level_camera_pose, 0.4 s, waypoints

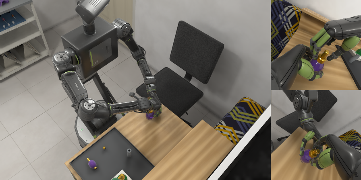R 124 1244 814, -1 100 3, 70 -2 71, 35, tips 15 21 125, 24 71 125, 7 72 126, -10 40 66, -22 39 60. L 125 1288 818, -43 49 -76, -87 -1 49, 48, tips 15 -14 125, 21 -75 125, 4 -78 125, -13 -77 122, -28 -74 109. Base. Camera 1332, 2 79 62, 100 -2 0
R531811454499600503570498571035t500500500i500500500m500500500r500500500l500500500 L531822455457549424413499549048t500500500i500500500m500500500r500500500l500500500 B500500500

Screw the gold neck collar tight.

R531811454497600502503498600035i500499500 L531822455457549424413499549032t499477496i500509498m500508498r500504499
